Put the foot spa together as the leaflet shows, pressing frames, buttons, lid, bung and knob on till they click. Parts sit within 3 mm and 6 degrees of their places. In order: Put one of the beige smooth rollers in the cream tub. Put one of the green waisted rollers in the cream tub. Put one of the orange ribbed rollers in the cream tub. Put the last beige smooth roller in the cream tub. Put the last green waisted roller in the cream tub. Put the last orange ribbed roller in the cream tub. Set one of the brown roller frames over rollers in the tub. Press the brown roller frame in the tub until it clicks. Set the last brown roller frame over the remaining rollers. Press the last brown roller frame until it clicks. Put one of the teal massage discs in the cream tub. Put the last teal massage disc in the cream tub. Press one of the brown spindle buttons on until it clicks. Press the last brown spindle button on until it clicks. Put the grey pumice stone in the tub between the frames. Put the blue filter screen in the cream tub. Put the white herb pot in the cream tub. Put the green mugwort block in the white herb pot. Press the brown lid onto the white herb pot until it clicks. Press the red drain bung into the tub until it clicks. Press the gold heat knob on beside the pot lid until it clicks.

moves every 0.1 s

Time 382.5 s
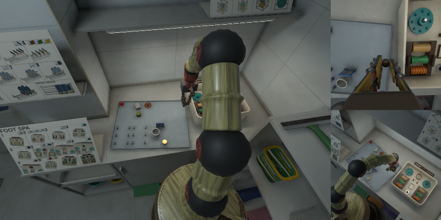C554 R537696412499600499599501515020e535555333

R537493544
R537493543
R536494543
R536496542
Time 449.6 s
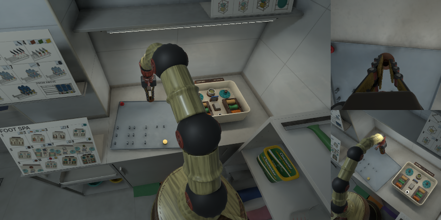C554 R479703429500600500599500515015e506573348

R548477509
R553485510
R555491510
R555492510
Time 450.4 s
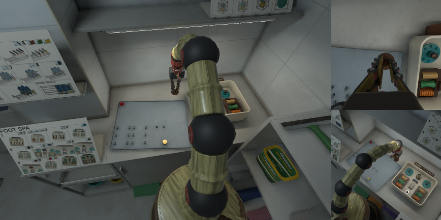C554 R522695437499600499599501515015e527568349

R553491509
R553491509
R553492509
R554492509
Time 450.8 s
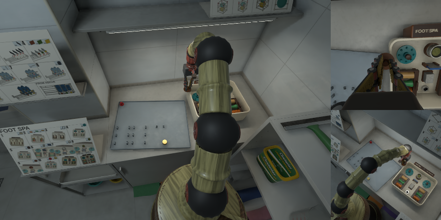C554 R544692442499600499599501515015e538569351

R554492509
R554491509
R553492508
R553492510
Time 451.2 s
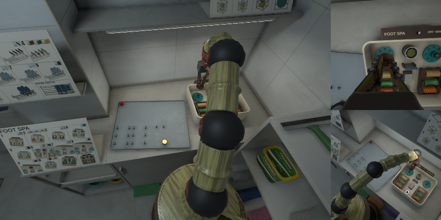C554 R566690446499600499599501515015e548572353

R553495509
R551501509
R543515507
R531528504
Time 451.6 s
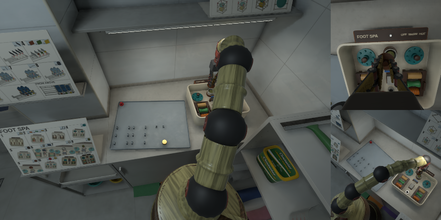C554 R585693450499600499599501515015e558579357

R516530502
R505522500
R500510499
hold
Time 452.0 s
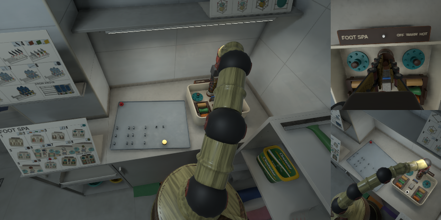C554 R588702450500600499599500515015e561586359

hold
hold
hold
hold
R499498498
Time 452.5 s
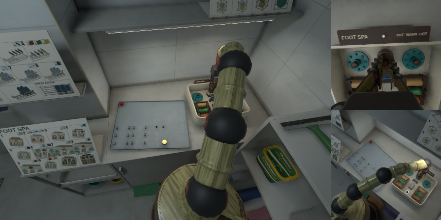C554 R588702450500600499599500515015e561586359

hold
R499498498
R499498498
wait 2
R499499499
R499501499
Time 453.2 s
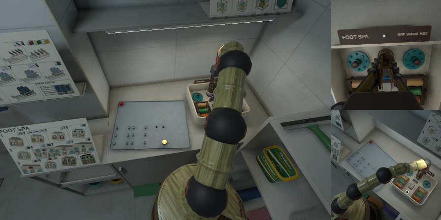C554 R588702450500600499599500515015e560586359

R499503498
R500504498
R500504498
R500504498
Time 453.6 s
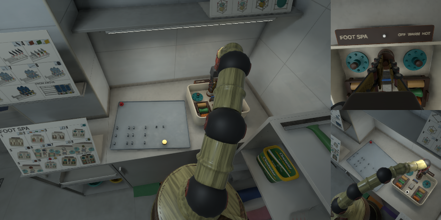C554 R587704450500600499599500515015e561587360

R500504498
R499504498
R499504499
R499507499
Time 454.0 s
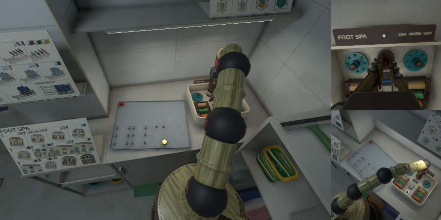C554 R588706451500600500599500515015e561588361

hold
R499507498
R499506498
R499503498
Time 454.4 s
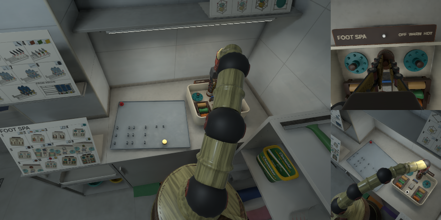C554 R588706451500600499599500515015e561588362

R499501498
R499499498
hold
hold
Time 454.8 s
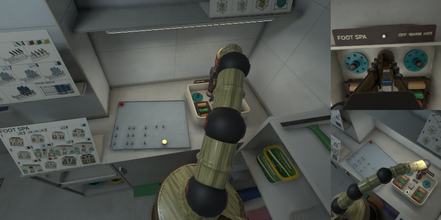C554 R588706450500600499599500515015e561588361

R500497498
hold
hold
hold
R499497498500500500510
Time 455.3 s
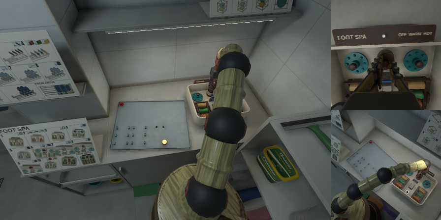C554 R588706450500600499599500515015e561588360

hold
hold
hold
hold
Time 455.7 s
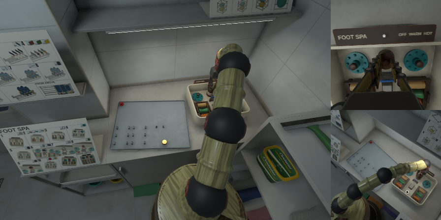C554 R587706450500600499599500515025e561587360

hold
R500497498
R500489498
R497478498501500500507
R488466497
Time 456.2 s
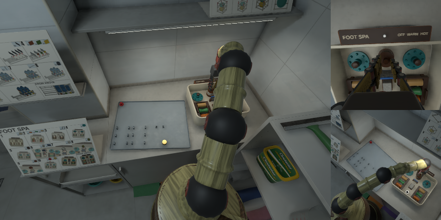C554 R587702450500600500599500515025e560585359

R475464495
R460475494
R449491492
R444502492
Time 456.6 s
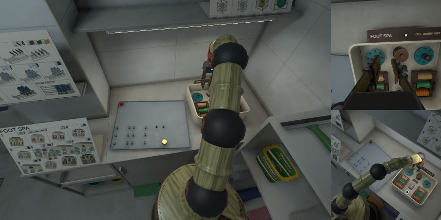C554 R570693448500600500599500515032e552576355

R445503492
R445504491
R445503491
R444503491
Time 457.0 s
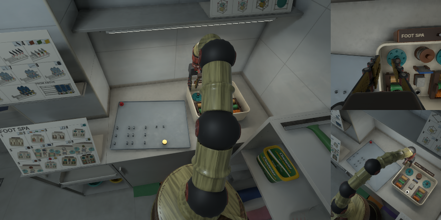C554 R548695445500600500599500515032e542573353

R444503491
R444503492
R444503492
R445503492
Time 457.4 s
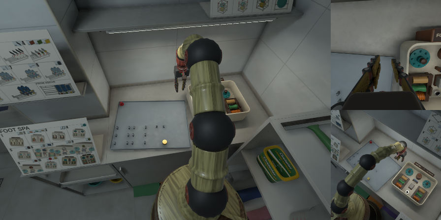C554 R525697442500600500599500515032e531571352

R445503491
R444503491
R444503491
R444504491
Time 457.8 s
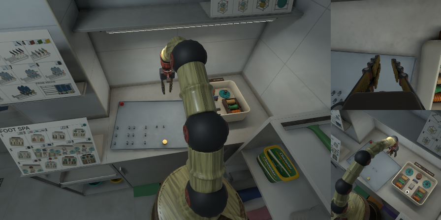C554 R505699439501600500599499515032e520572352

R445503492
R444503492
R444503492
R444504490
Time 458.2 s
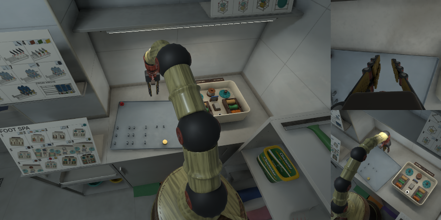C554 R480701436501600500599499515032e509575351

R445503491
R445503492
R445503492
R445503492
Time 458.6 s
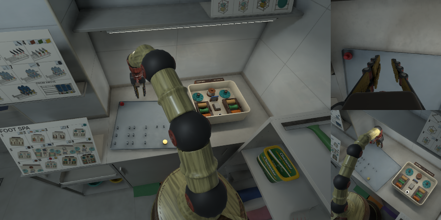C554 R460703434501600500599499515032e497579350

R445504491
R445504492
R446504492
R449507492
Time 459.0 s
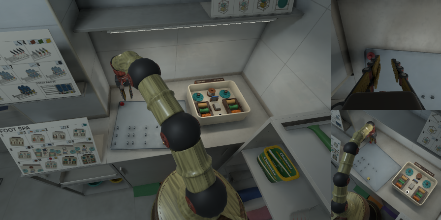C554 R434706430501600500599499515032e486587350

R455510493
R469513495
R483512498
R496508498
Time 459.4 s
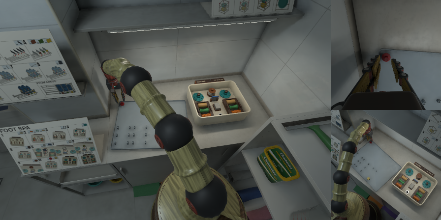C554 R423711429501600500599499515032e478595350

R501501499
hold
hold
R501499500
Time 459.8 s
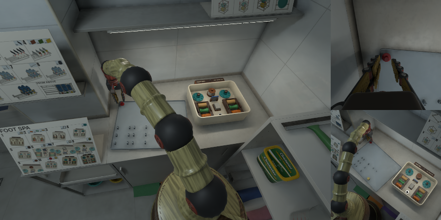C554 R422712428500600500599500515032e477595350

hold
R502502500
R503507500
R503512500
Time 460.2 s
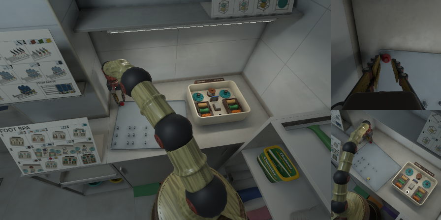C554 R423714429500600500599500515032e477596351

R502513500
R502512500
R502510499
R502506499
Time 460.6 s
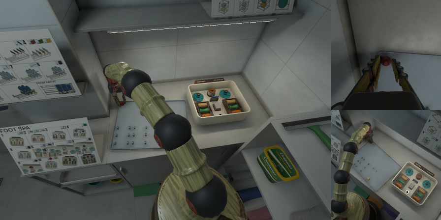C554 R423719429500600500599500515032e477600352

R501502499
hold
R501498499500500500477
hold
R502498500
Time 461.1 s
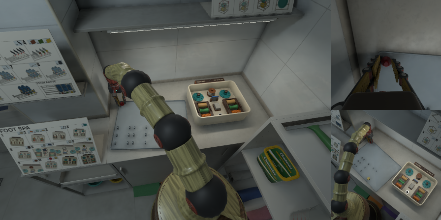C554 R423720429500600500599500515032e477601352

hold
hold
hold
hold
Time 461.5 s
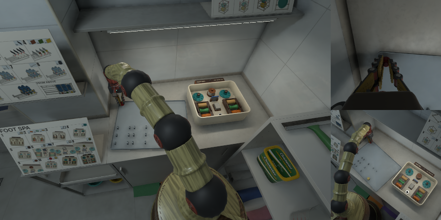C554 R423720429500600500599500515014e477601352

hold
hold
R501498499500500501495
hold
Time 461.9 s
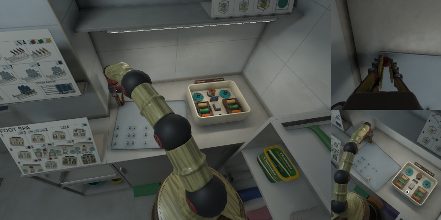C554 R423720429500600500599500515013e477601352

hold
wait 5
R503498500
R504498500
hold
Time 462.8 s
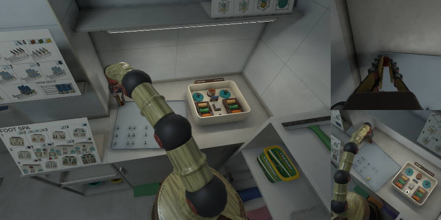C554 R423720429500600500599500515013e477600352

hold
hold
R501487499
R502475499
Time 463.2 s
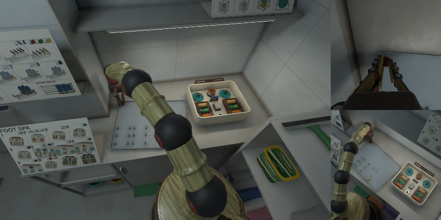C554 R424717429500600500599500515013e478599351

R507458499
R515451497
R529454495
R543464492
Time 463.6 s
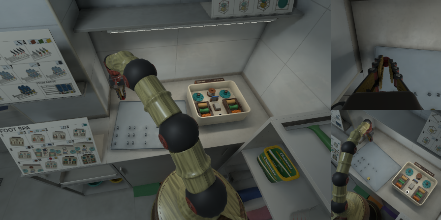C554 R429702428499600501599501515013e483586348

R554479491499500499500
R558489491
R560496490
R560496490
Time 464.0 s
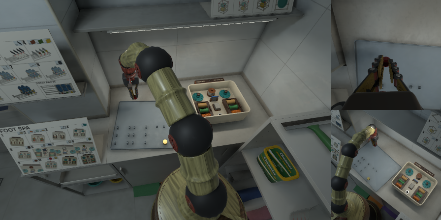C554 R454696424499600500599501515013e495573344

R560496489
R560496490
R560497490
R560497490
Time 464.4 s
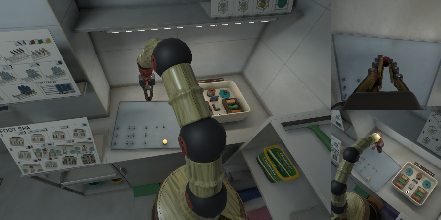C554 R478695420499600500599501515013e507564340

R559496489
R559496489
R559496489
R558496490
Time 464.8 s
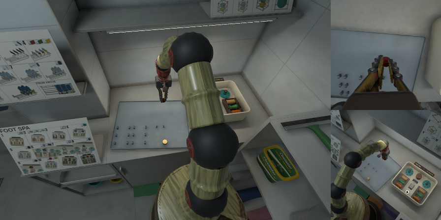C554 R502694417499600500599501515013e519559337

R558496490
R559497489
R559496489
R558495490
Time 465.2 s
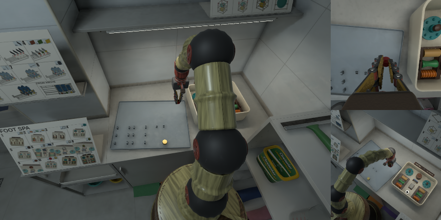C554 R526693413499600500599501515013e530555333

R558496489
R558496489
R558497489
R558496489
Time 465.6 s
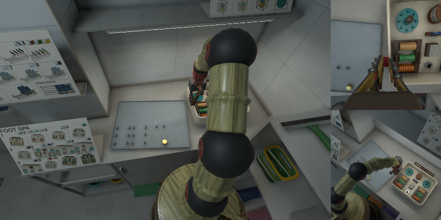C554 R550693409499600500599501515013e540553331

R558496489
R558495489
R559496490
R559496490
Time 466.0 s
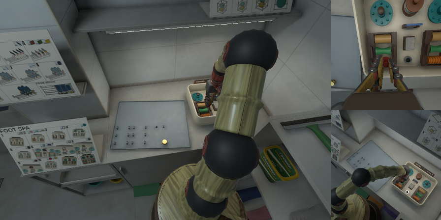C554 R573692405499600500599501515013e550553329

R558501490
R554508490
R543524492
R529535495
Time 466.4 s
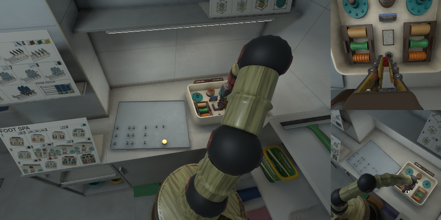C554 R592696402499600500599501515013e561557330

R514537496
R504527499
R499513499
hold
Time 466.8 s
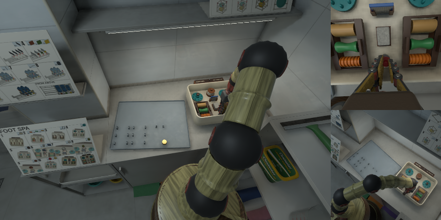C554 R596708401500600499599500515013e564563334

hold
hold
hold
hold
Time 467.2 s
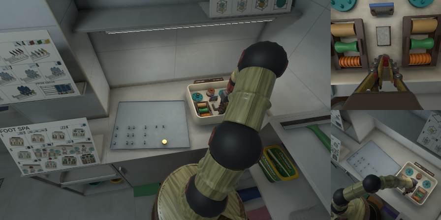C554 R596708401500600500599500515013e564563335

R499499499
R498499499
hold
hold
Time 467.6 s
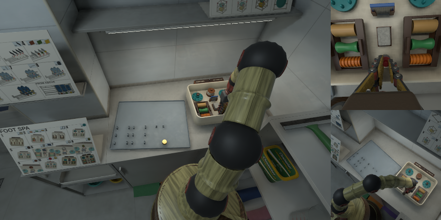C554 R595708401500600500599500515013e564563335

hold
R500499498
R499502498
R499504498
R499504499
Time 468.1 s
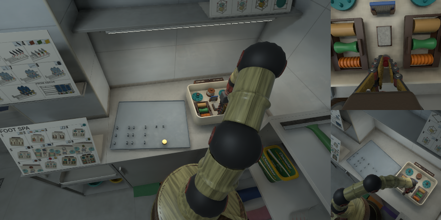C554 R595710401500600500599500515013e564564335

R499504499
R499504498
R500505498
R500506499
